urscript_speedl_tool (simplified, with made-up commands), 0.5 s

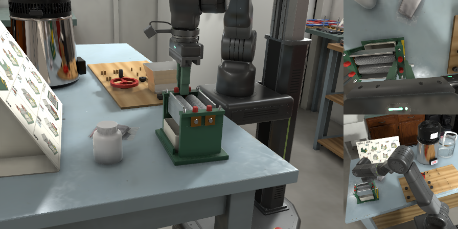R 36 297 948, 0 100 0, -28 0 96, 19. Base. Camera 1256, 1 36 93, 100 -3 0

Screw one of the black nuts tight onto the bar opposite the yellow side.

speedl(in_tool([0.001, 0.000, -0.013, 0.00, 0.00, 0.00]), a=5)
rq_move(176)
set_base([0.000, 0.000, 0.000])
